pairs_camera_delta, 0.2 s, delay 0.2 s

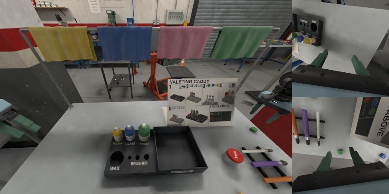R 590 100 501, 0 80 61, -39 -56 73, 56. L -426 122 346, 36 72 60, -93 31 18, 75. Base. Camera 1332, 0 -79 -62

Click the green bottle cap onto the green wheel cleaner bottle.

R: position x=+51 y=+24 z=+27 rotation rx=+0.1 ry=+0.2 rz=-0.3 | L: position x=+0 y=+0 z=+0 | base forward=+0 left=+0 turn_left=+0.0
